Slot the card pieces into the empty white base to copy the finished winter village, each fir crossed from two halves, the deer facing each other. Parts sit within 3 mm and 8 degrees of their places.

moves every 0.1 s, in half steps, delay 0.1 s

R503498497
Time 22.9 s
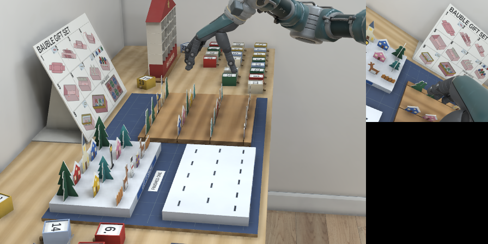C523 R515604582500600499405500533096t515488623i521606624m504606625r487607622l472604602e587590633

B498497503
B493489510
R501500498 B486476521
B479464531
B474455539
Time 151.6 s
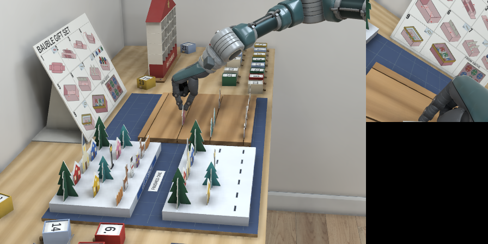C523 R496643617489599502406489531000t515539624i517551625m506544568r491540560l479540555e593580655

R514456459m500500497r500501497l500501498
R522456432e484480488
R529462409t502510497m500500497l500501498e476482482
R532468398m500501498r499501499e468488475
R533476394e467494471
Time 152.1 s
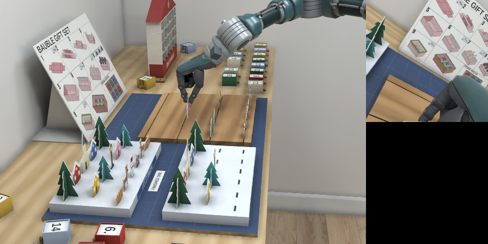C523 R501633603489599502406489531000t515539624i517551625m506544564r491541557l478541552e591576653

R532478396e462492465
R532482396m500501499r500501499l500501499e459492459
R533482394500498500500e455494451
R535486393e453494444
R533492394e455496442
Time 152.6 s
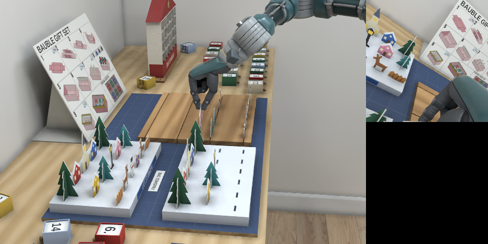C523 R509629577489599502405489531000t515539624i517551625m506545563r490542556l478542551e581574643

R533500394500500500500e452502433
R531514400e457508434
R528532413
R519544438
R512546465
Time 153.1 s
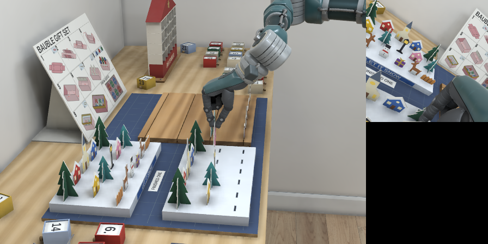C523 R517632554489599502405489531000t515539624i517551625m506545563r490542556l478542551e570575627

R506534487
R503516497
hold
hold
R501504498
R500508500
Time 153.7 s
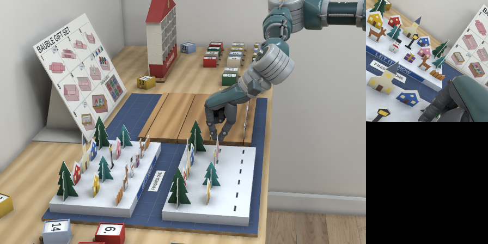C523 R518638551489599501405489531000t515539624i517551625m506545563r490542556l478542551e568579623

R500508500
R501506498
R503510497
R503514497
R501514498
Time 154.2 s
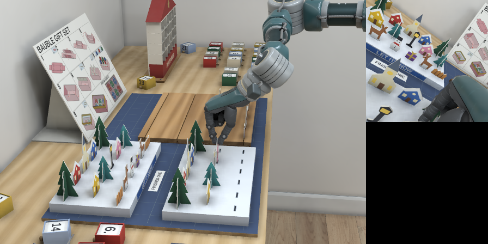C523 R517640551489599501405489531000t515539624i517551625m506545563r490542556l478542551e569581623

R501512498
R501508498
hold
hold
Rt502507498i501493498r500501500
R503498497t500503499i500498499
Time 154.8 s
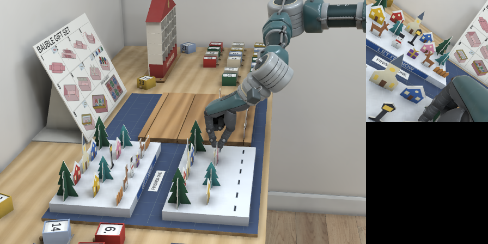C523 R517642551489599501405489531000t515539624i517551625m506545563r490542556l478542551e569582623

Rt500499500i500501500r500499500
Rt500499500r500499500
Rt501499499i500504500
Rt500499499i499505500
Rt500496500i498514501m500499502r500500501l500499501
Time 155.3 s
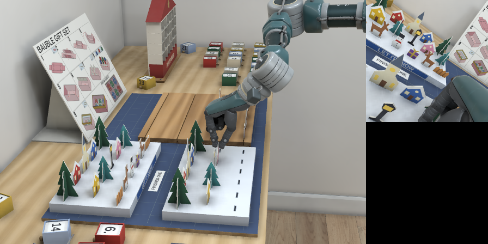C523 R517642551489599501405489531000t515536625i517550625m506545563r490542556l478542551e569582623

Rt500491500i497520500m500499505r500499504
R501492498t500493500i498512498m500500506l501498505
R501476498t500498500i499504499m500500503r500499507l501499503e500482503
R500464513i500498500m500498505l501499506
R500466543m500498504r500500504
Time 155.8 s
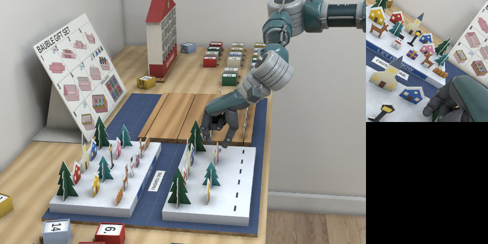C523 R517641551489599501405489531012t515528624i515566625m506545568r490541561l479540555e569581623

R501478575m500500505r500500502l500499504
R502490599m500500502r500500502e550488583
R500500611m500501502e559488585
R500504613
R498506609
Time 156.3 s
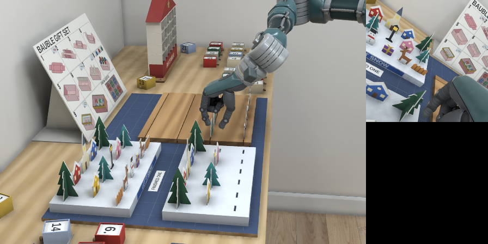C523 R517636570489599501405489531009t515529624i515564625m506543573r490540566l479539560e578577639

R499510602
R501514588
R502516565e542500537
R501512538
R500506516
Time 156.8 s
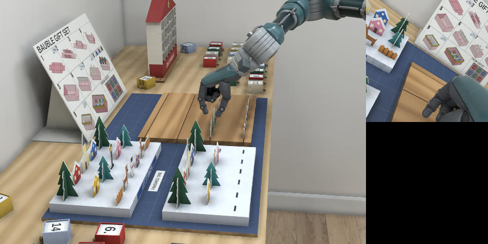C523 R516639594489599501405489530010t515529624i515564625m506544574r490540566l479539560e592578654

hold
hold
hold
R501516498t500505500i500495500
R501530498503502500500
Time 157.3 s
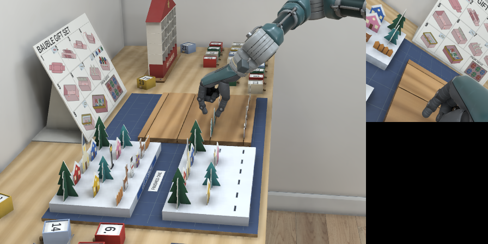C523 R516640597489599502405489530009t515530624i515564625m506544574r490540566l479539560e594578655

R501534498t500505500i500495500
R501522496t500504500i500495500
R503512497t500504500i500495500
R503504497t500504500i501495500
Rt500505500i501494500
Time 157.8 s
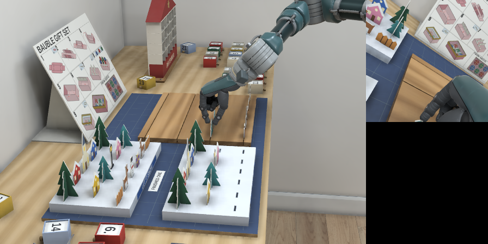C523 R516646597489599503406489531000t515537624i516556626m506544574r490540566l479539560e593581654

Rt500505500
Rt500502500
Rt501504498i501494498r500500499l500500499
R501500498t501509496i501490496m500500497r500500497l501500497
Rt501510496
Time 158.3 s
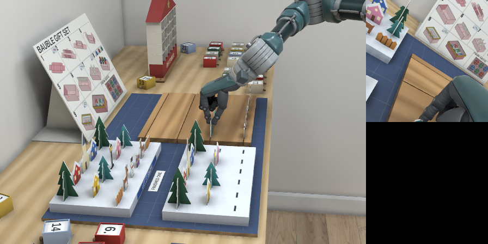C523 R516646597489599503406489531000t515539625i517552626m506544574r490540566l478539559e593581654

R501496498t501511496i502490496m500500497r500500497l501501497
R503482497m500500497r500500497l501501497
R502468491m500500497
R506464468m500500497r500500497l500500498
R510468440e470484477
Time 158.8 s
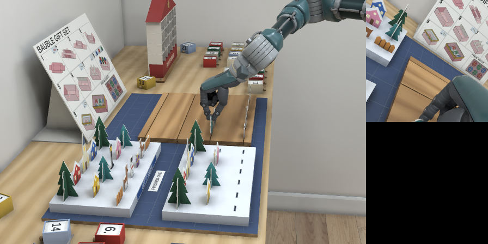C523 R516643596489599503406489531000t515540624i517552625m506544568r491540561l480540554e593580654

R512476413m500500497r500500497l500500498e452486458
R512482400500500500500e444492446
R514490398e445500445
R512494410t502510497m500501497r499501499l500501499
R509504434
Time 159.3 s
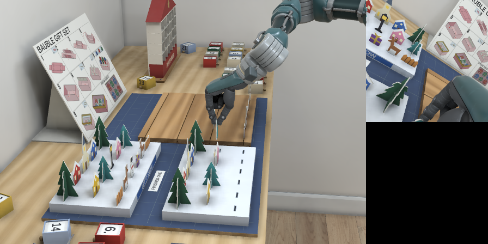C523 R519638574489599502406489531000t515540624i517552625m506544565r491540558l479540552e581577643

R508512457
R504514480499498502500r500501499l500501499
R502506491
hold
Rr500502499
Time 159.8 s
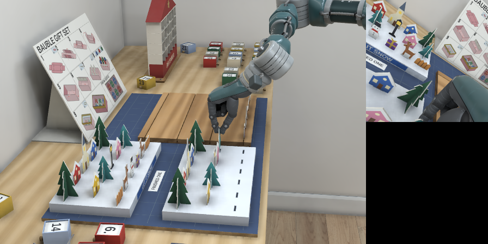C523 R520640567489599502405489531000t515540624i517552625m506545563r490541556l478542551e576579637

hold
R503500497502502501500
R504504498503502503500
R507508498506502502500
R504510498
R503510497
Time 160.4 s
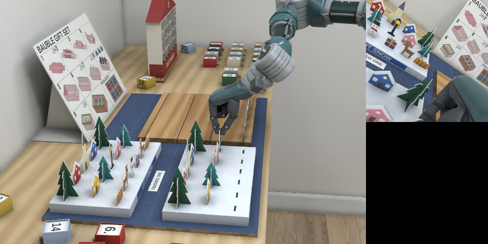C523 R520641567487599504406487531000t515540624i517552625m506545563r490543556l478542551e576580636

R501512498
R501514498
R501514498
R501510498
hold
